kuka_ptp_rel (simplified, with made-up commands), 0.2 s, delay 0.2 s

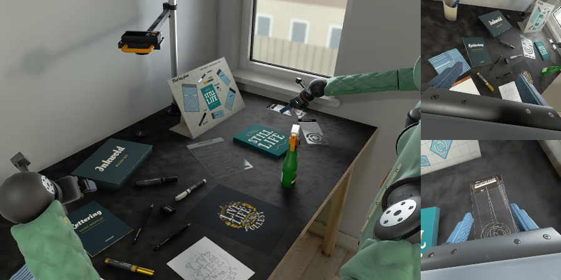R joints 84 97 -101 99 -109 30 23, 672 -825 65, 70 -11 -71, -16 -99 0, 78. L joints 42 56 -7 101 -82 87 -9, 773 465 346, 41 -67 -62, -68 -68 28, 110. Torso joints 688. Base. Camera 174 901 882, 41 -76 -50, -88 -48 1

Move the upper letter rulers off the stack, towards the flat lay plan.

R: PTP_REL {A1 -0.51, A2 -3.11, A3 -0.57, A4 -6.37, A5 17.23, A6 0.80, A7 -21.62}
R: GRIP(74.0)
